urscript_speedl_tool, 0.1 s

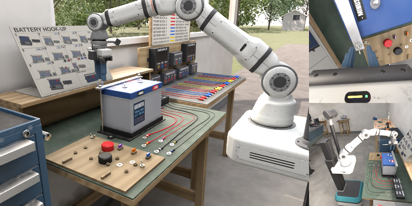R -226 227 1104, 0 100 0, 71 0 -70, 28. Base. Camera 487, 0 30 96, 100 -1 0

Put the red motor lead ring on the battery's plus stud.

speedl(in_tool([0.077, 0.163, -0.013, 0.10, 0.03, -1.57]), a=5)
rq_move(207)
set_base([0.000, 0.000, 0.00])
